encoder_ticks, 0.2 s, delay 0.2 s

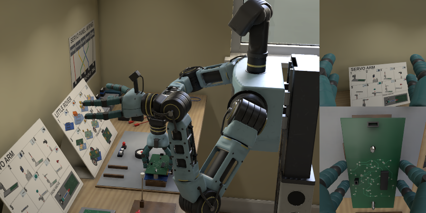R joints 68 32 -88 110 69 -87 -103, 390 -69 66, -1 -1 -100, -100 -2 1, 79, tips 19 -47 131, 19 48 131, -19 48 131, -19 -47 131. L joints 24 29 38 136 58 -85 88, 470 373 485, 98 -19 -7, -19 -98 3, 112, tips 19 66 131, 19 -66 131, -19 -66 131, -19 66 131. Torso joints 679. Base. Camera 81 1598 980, 17 -91 -37, -98 -18 0
2820,2416,1044,3294,2837,1057,872,79,19,-47,131,19,48,131,-19,48,131,-19,-47,131,2324,2379,2484,3592,2708,1075,3053,112,19,66,131,19,-66,131,-19,-66,131,-19,66,131,679,0,0,2048

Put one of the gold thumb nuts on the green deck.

2820,2416,1044,3294,2837,1057,872,93,19,-55,131,19,54,131,-19,54,131,-19,-55,131,2324,2379,2484,3592,2708,1075,3053,112,19,66,131,19,-66,131,-19,-66,131,-19,66,131,679,0,0,2048
